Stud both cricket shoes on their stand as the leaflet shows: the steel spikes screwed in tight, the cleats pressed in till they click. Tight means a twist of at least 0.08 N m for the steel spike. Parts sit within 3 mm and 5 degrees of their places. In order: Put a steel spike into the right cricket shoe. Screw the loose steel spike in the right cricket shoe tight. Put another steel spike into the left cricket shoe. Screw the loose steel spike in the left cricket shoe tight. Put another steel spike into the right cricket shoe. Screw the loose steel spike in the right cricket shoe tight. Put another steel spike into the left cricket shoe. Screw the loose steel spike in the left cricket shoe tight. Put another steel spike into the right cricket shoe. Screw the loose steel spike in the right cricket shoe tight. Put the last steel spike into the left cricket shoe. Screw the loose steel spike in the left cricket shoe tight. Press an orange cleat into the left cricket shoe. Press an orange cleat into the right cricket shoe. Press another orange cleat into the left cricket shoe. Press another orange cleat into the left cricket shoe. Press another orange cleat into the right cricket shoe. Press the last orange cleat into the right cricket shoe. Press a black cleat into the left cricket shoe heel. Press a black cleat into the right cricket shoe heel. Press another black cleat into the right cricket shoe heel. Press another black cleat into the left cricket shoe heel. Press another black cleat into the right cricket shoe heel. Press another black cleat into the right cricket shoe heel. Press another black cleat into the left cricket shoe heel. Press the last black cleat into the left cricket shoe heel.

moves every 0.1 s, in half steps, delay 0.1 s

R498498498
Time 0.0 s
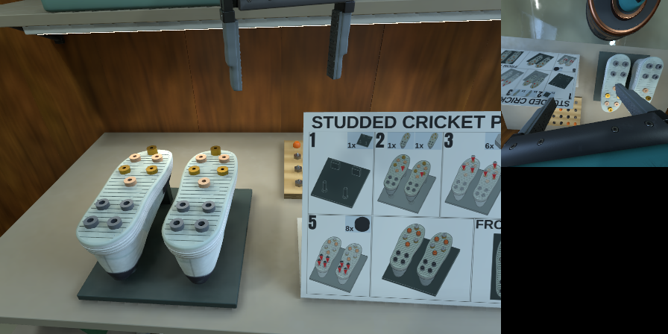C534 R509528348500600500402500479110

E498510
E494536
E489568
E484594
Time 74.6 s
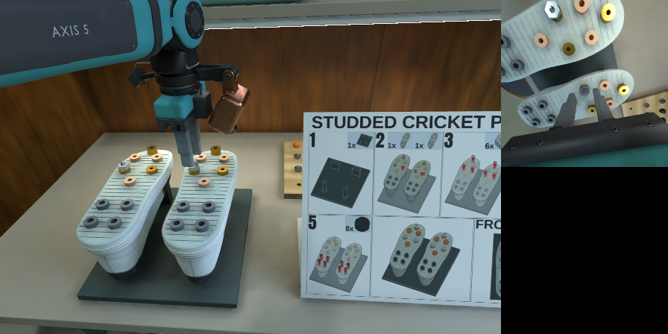C534 R470572378500600500517500598032

R500498498500394500500
R500498498500388500500
R498498498502386500500
R499498497502386501500
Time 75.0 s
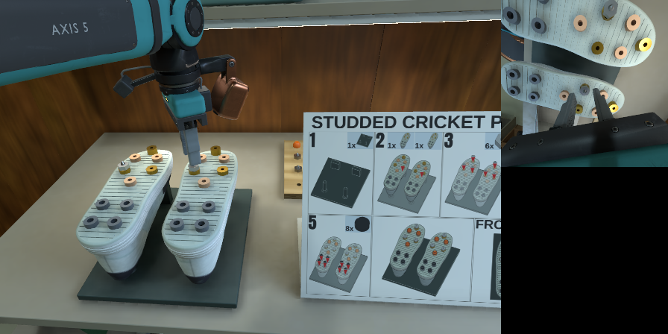C534 R470572378500600499452501587032

R499498497500386500500
R501498499500394500500
R508494504500426500500
R516490512503460501500
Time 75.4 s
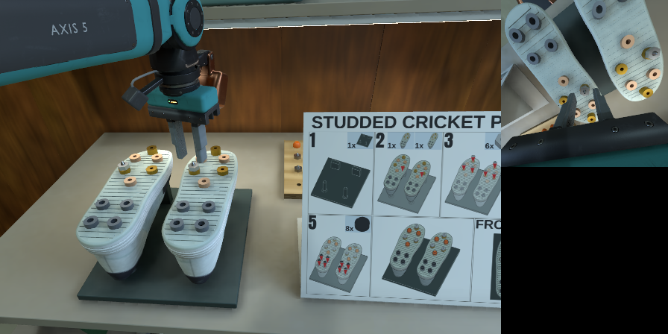C534 R470572378500600500406500533032

R535486525502476501500
R553488536502474501500
R567498547502468500500
R575508550504462499500
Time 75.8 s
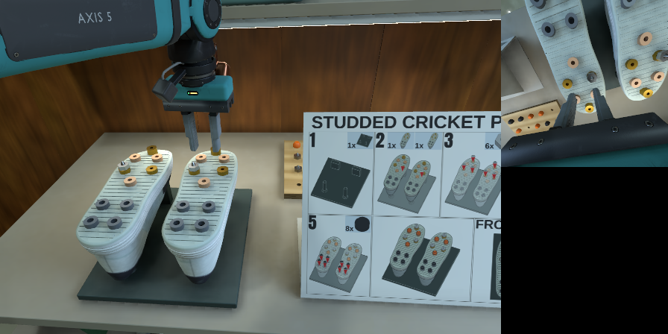C534 R477570384499600501401499514032

R578518550504460500500
R576528547504460500500
R571540544504460498500
R567548540504460496500
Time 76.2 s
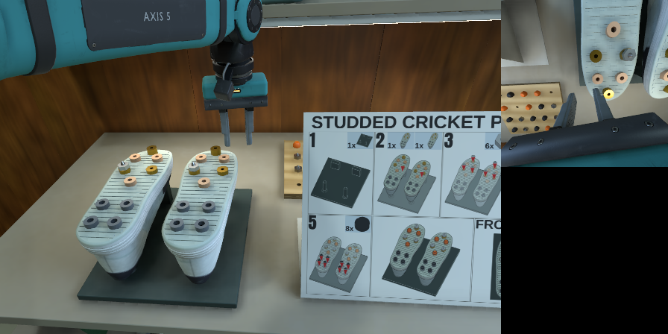C534 R492575393499600503401499488032

R561556536507460497500
R556562533505460495500
R553564533506460495500
R551562534504460495500
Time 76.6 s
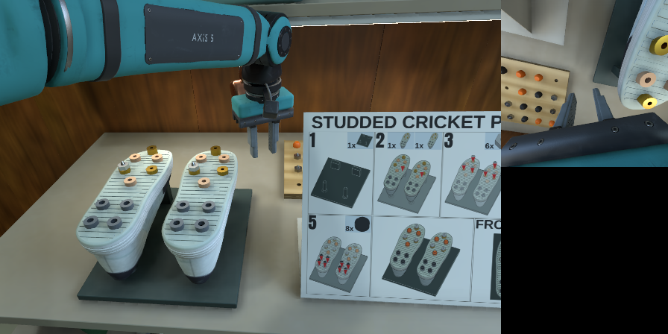C534 R504586401499600506408502461032

R551558537502460496500
R551550544497460496500
R552542552495460497500
R551536555494460498500
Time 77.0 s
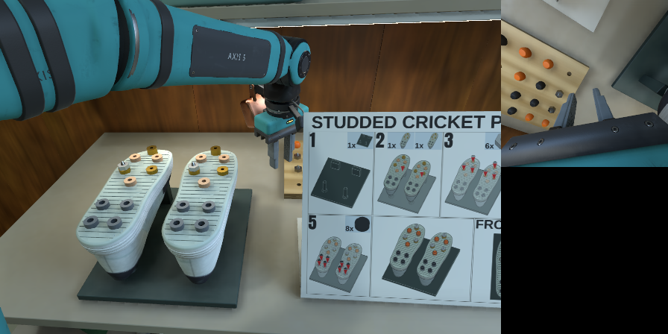C534 R514597409500600505421503438032

R546530551494464498500
R540524545494470497500
R530516535496478498500
R519510523497484500500
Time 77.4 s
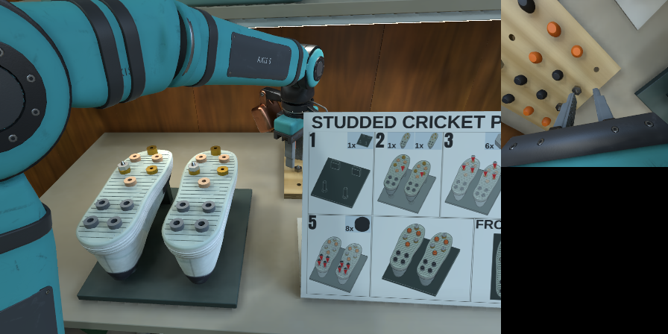C534 R523603419500600501438501422032

R509504511
hold
hold
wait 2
R499506498
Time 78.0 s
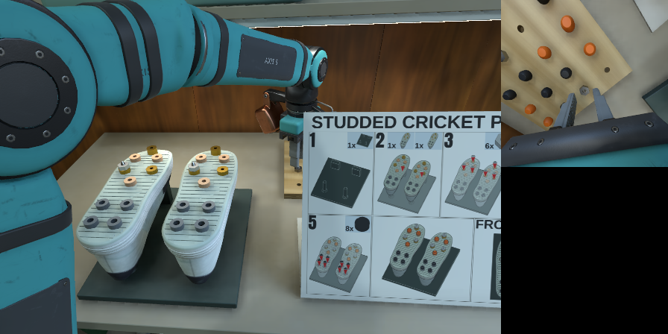C534 R525605421500600500442500419032

R499516498500498500500
R499522498
R499520498
R498514497
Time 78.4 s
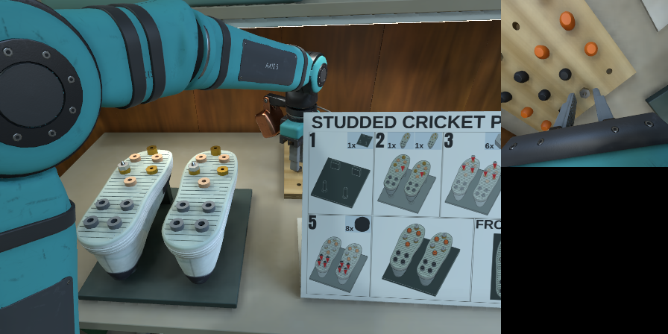C534 R525608421500600500442500418032

R499510498
R499504498
R499502498
hold
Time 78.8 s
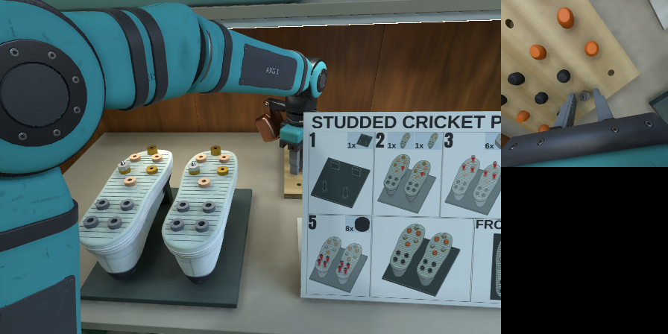C534 R525610421500600500442500418032

R499496498500500500481
R499496498
hold
hold
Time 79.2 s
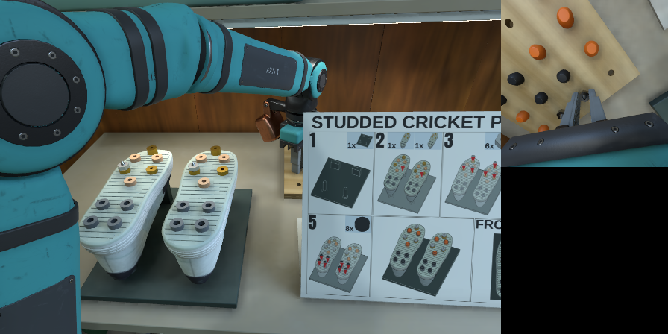C534 R525611421500600500442500418018

R499490498
R499476498500500500493
R499472498502500499504
hold
R498492497
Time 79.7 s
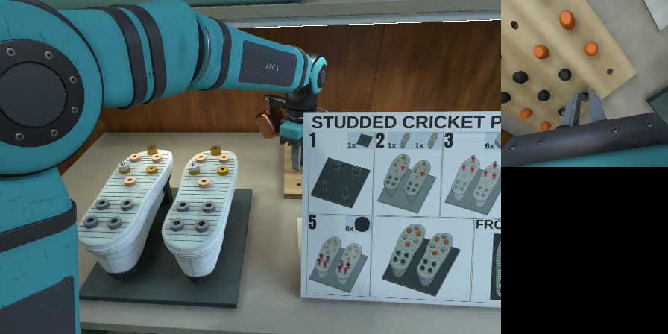C534 R525608422500600500442500418018

hold
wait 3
R493490490500498500500
R482482481503496500500
R463468465506490498500
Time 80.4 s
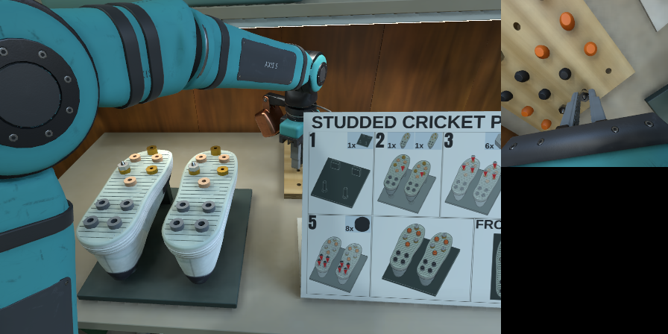C534 R525607421500600500443500418018

R446456450509486499500
R431442436511482498500
R423434433512480500500
R416424440506480499500
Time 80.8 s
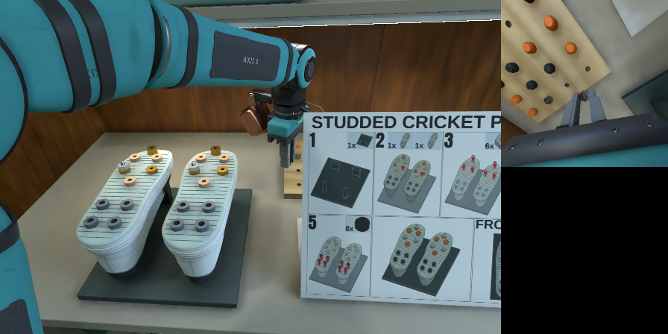C534 R516600413501600505450505414018

R414418451502478499500
R414412462496478500500
R413412467494478501500
R406418465492478501500
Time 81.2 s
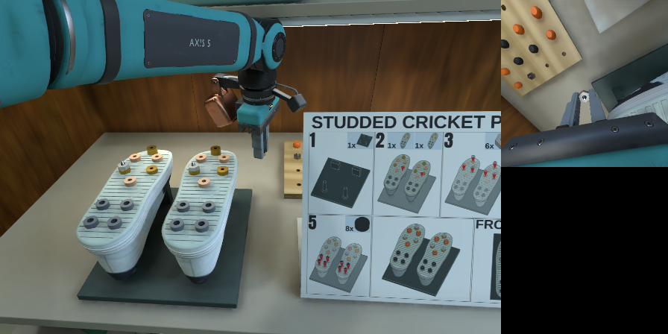C534 R500585403501600508462508408018

R398432459492478501500
R392448451494478500500
R389466444494478500500
R387482441496478501500
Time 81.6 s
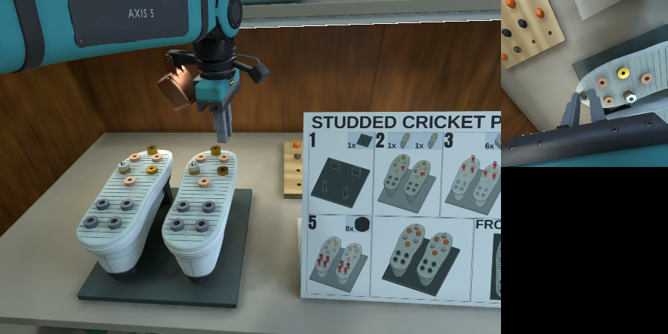C534 R481572396500600504476504403018

R386494442496478501500
R394502447496480501500
R407508453496484501500
R431508466496488502500
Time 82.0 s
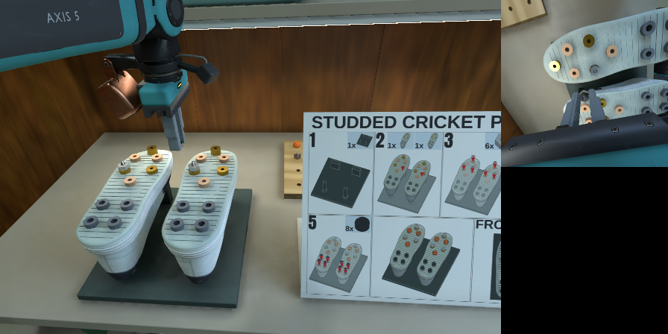C534 R460570385501600501491501400018

R452508475498492502500
R475504487
hold
hold
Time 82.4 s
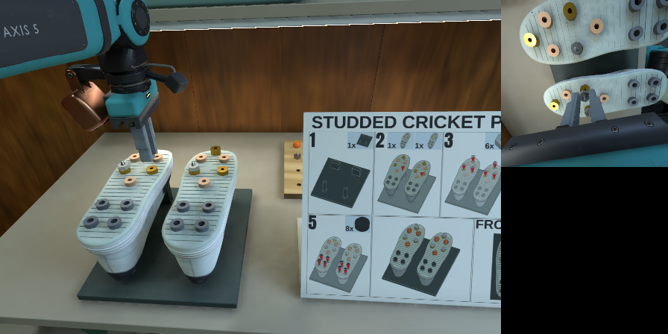C534 R450572380501600500497500400018

hold
R500506498
R500512498
R500516500
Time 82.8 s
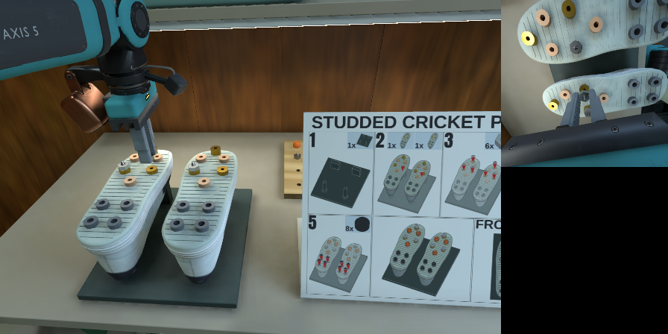C534 R449573380500600500497500400018

R500514500
R500512498
R500510496
R500508498
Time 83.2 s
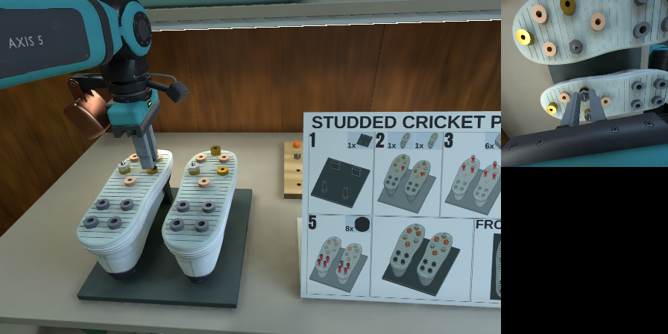C534 R449576380500600500497500400018

R500506498
hold
hold
R500502498500544500500
R500502498500590500500
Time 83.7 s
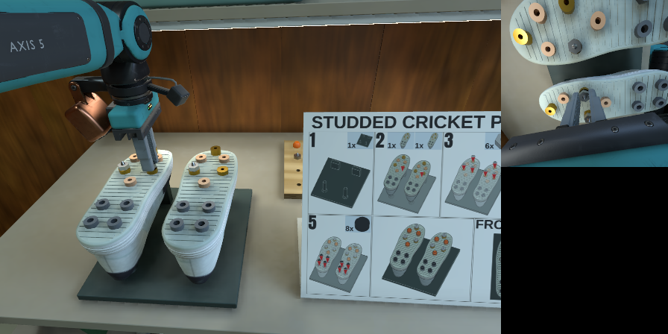C534 R449577380500600500497500400018

R500502498500620500500
R499502498500624500500
R499502498500626500500
R499500498500626500500
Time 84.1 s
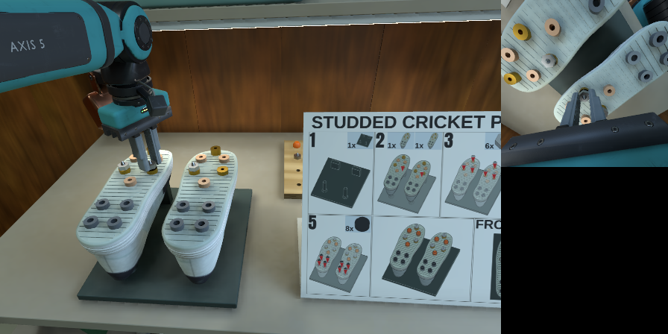C534 R449577380500600500435500424018

R500500500500626500500
R501500498500624500500
R500500498500624500500
R500500498500624500500
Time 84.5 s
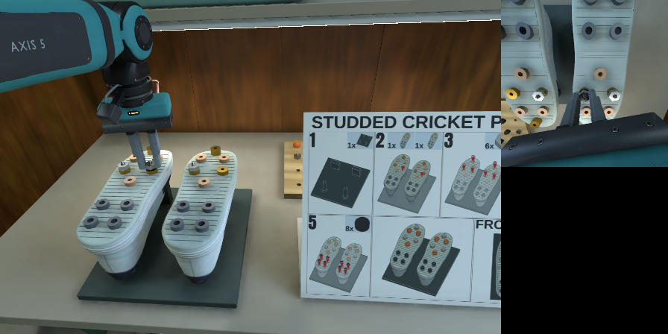C534 R449577380500600500400500496018

R500500498500626500500
R499500498500626500500
R499500498500626500500
R500500500500624500500
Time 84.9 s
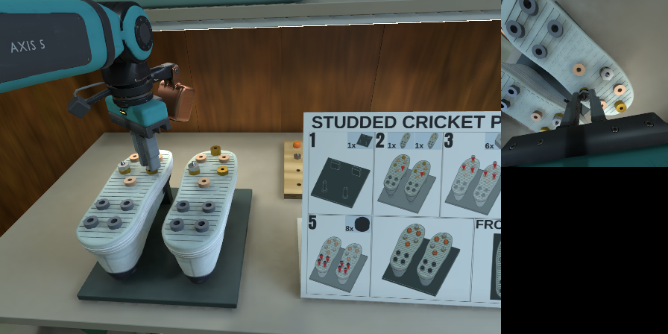C534 R449577380500600500429500571018

R501500498500624500500
R501500498500624500500
R500500498500626500500
R500500498500626500500
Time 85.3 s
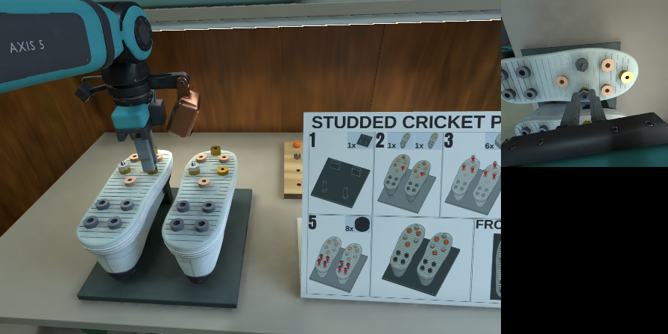C534 R449577380500600500504500600018

R500500498500626500500
R499500498500624500500
R499500498500624500500
R501500498499618502500
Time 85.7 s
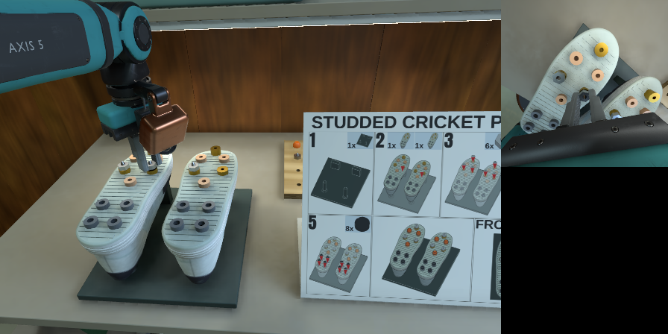C534 R449577380500600500576500565018

R501500498499580502500
R501500498500536500500
hold
hold
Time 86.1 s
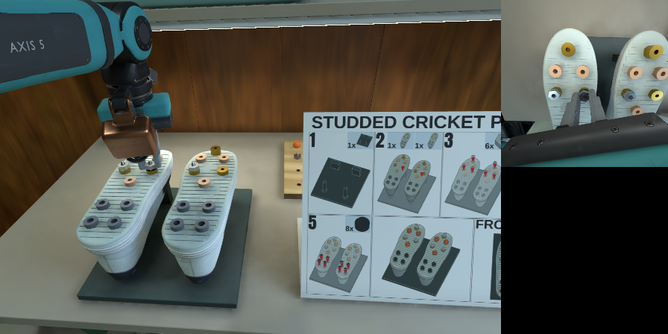C534 R449577380500600500599500515018

hold
R500500498500456500510
R500500498500410500509
R500500498500382500500
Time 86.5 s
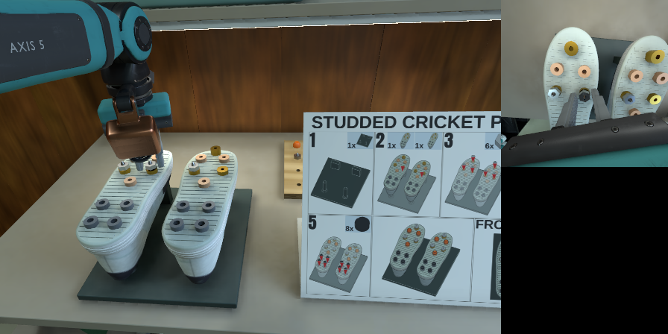C534 R449577380500600500595500531027

R499498497500380500500
R498498499500380500500
R499498499500378500500
R500498500502378499500
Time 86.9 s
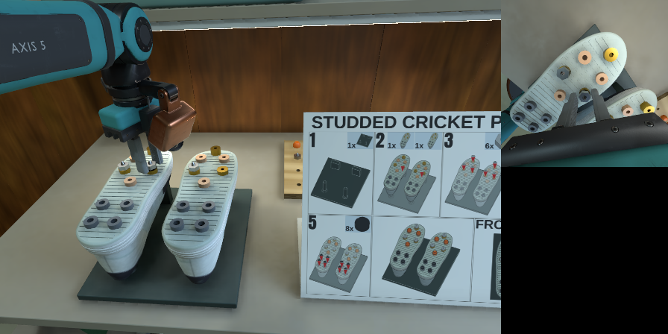C534 R449577380500600499544501590027

R501498497502380499500
R500498498502380500500
R500498498500380500500
R500498498500378500500
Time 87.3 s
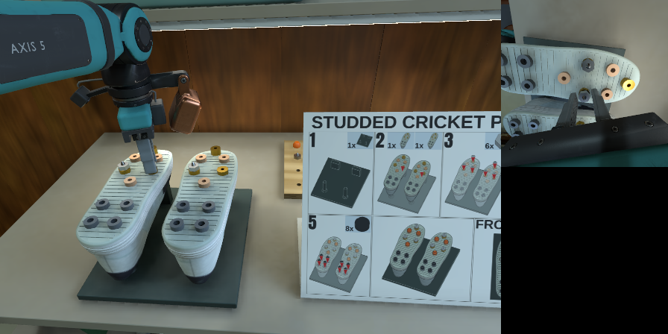C534 R449577380500600500466500594027

R499498497500378500500
R500498497500378500500
R500498497500380500500
R501498497501380502500
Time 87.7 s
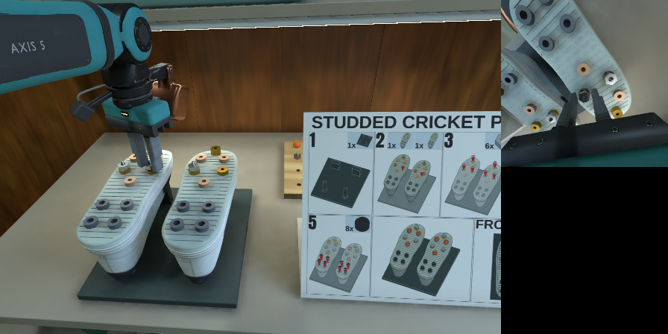C534 R449577380500600499408501540027

R499498498501380502500
R500498498500378500500
R500498498500378500500
R501498498500380500500
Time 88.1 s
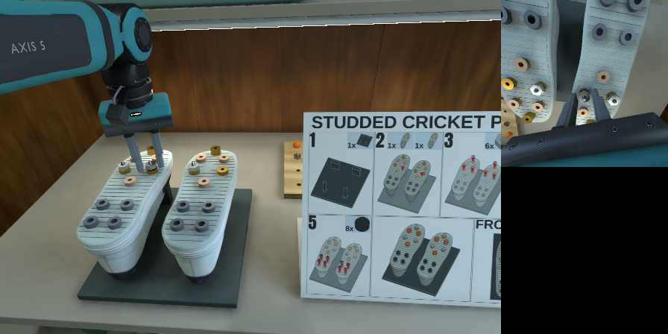C534 R449577380500600500408500461027

R499498497502380501500
R498498499502380501500
R500498497500378500500
R502498499500378500500
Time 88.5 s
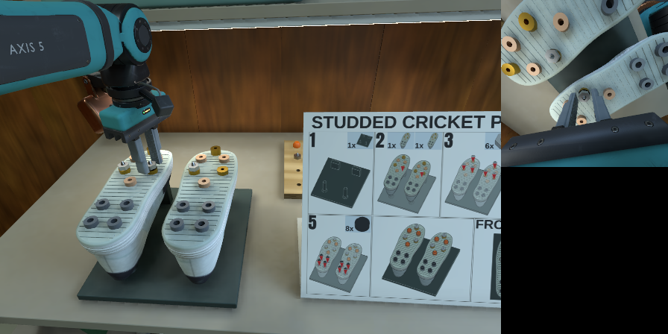C534 R449577380500600500463500407027

R499498498500380500500
R500498498500380500500
R500498498500386500500
R501498498498424499500
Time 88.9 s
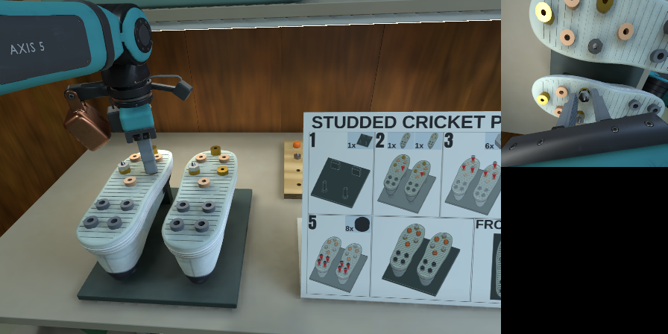C534 R449577380500600500542500409027

R499498497498466499500
hold
hold
hold
R500498500500544500486
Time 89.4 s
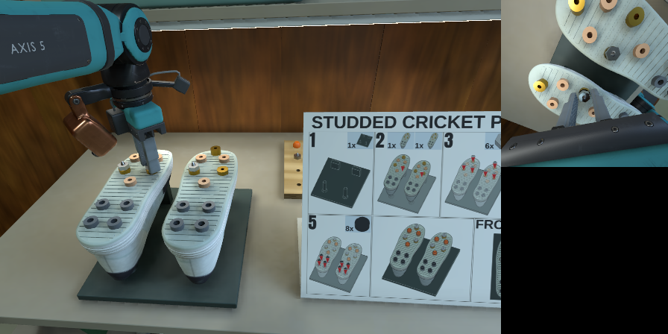C534 R449577380500600500562500422027

R500498500500590500500
R501498498500618500500
R501498498502622501500
R500498498502622500500
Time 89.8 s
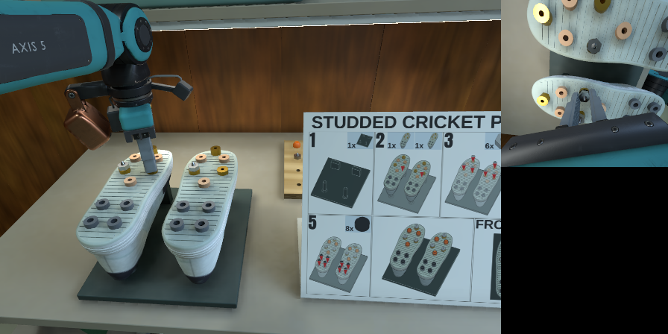C534 R449577380500600499521499402019

R500498498500622500492
R500498498500620500500
R499498498500620500500
R499498498502622499500
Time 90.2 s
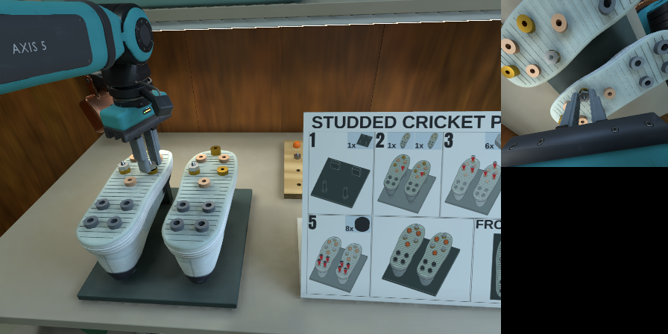C534 R449577380500600499443499418018

R500498497500622500500
R499498497500622500500
R499498497500620500500
R500498498500620498504
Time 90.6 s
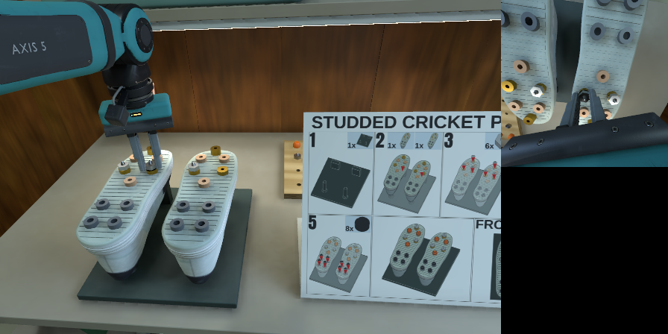C534 R449577380499600500401499484018

R500498498500620498500
R500498498500622500500
R499498498500622500500
R499498498500622500500
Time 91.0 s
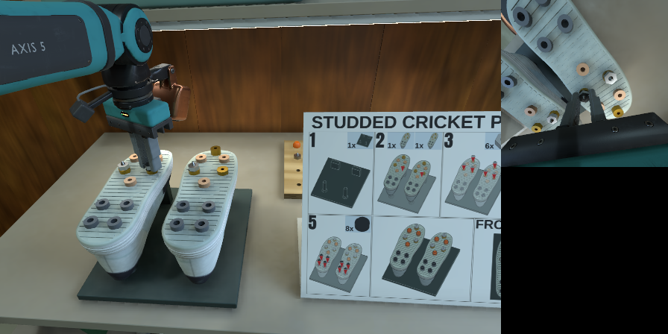C534 R449577380500600500420500560018

R499498499500620500500
R499498497500620500500
R499498497500622500500
R500498498498622500500
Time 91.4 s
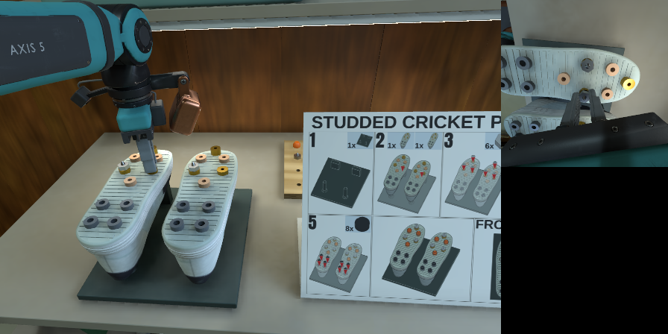C534 R449578380500600501488499599018

R500498498498622500500
R499498498500620500500
R499498498500620500500
R499498498501622502500
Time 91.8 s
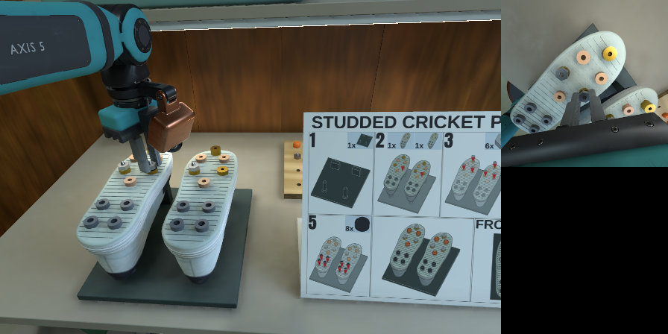C534 R449578380500600500555500583018

R498498499500614500500
R499496497500576500500
R499496498499534502500
hold
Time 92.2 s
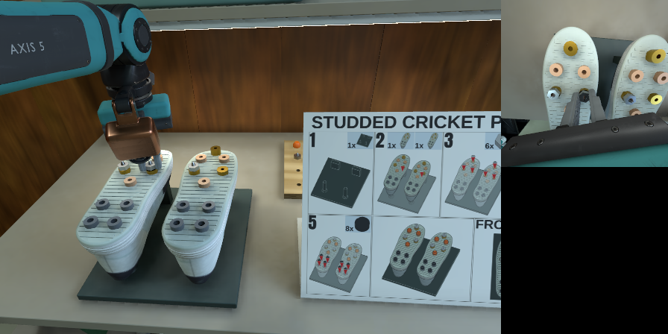C534 R449578380501600500598499518018

hold
hold
hold
R500496498500456500510
R500496498500410500509
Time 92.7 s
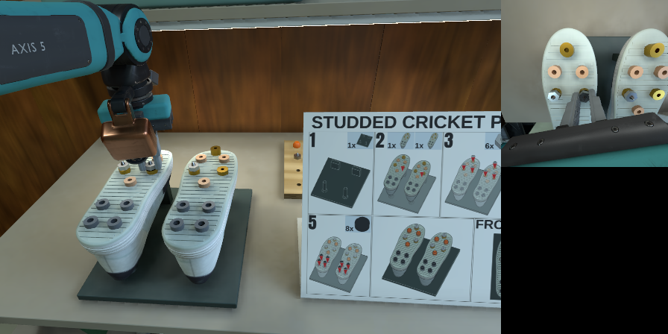C534 R449578380500600500599500514018

R498498498500382500500
R498500499500380500500
R498498499500380500500
R501498499500378500500
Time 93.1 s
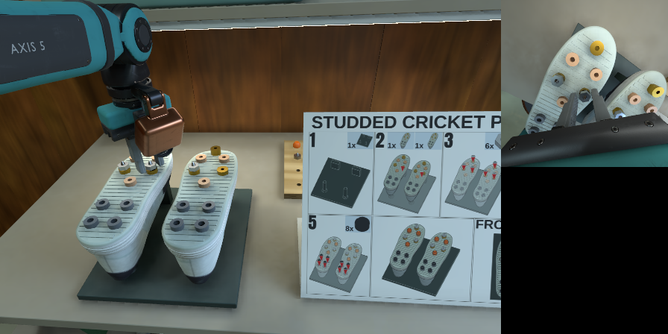C534 R449577380500600500569500572027

R501498497500378500500
R499498498502378499500
R500498498502380500500
R500498498500380500500
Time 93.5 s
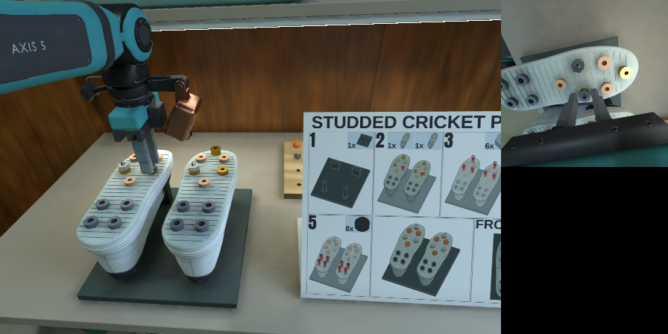C534 R449577380500600500495500600027

R500498498500380500500
R499498497500378500500
R500498497502378501500
R500498497500380500500
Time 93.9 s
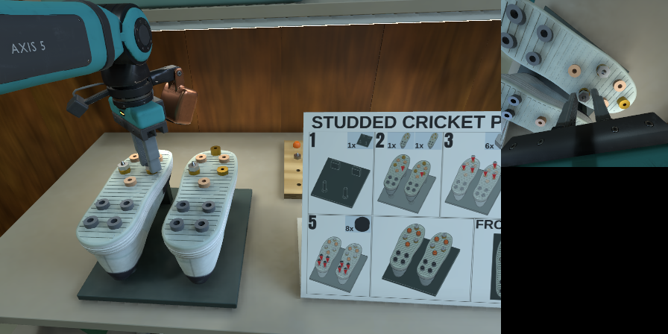C534 R449577380500600500425500566027

R501498497500380500500
R499498498500380500500
R500498498500378502500
R500498498500378500500
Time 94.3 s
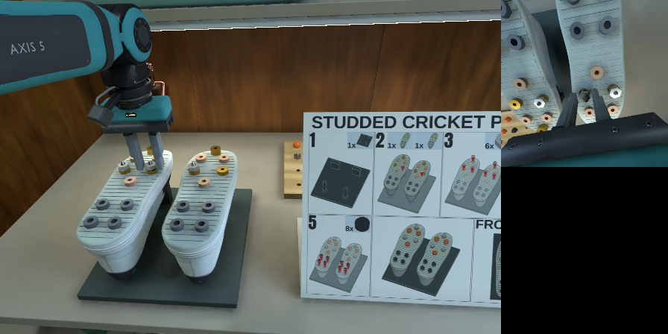C534 R449577380500600500400500492027

R501498498500378500500
R501498498500380500500
R501498498500380500500
R499498498500380500500
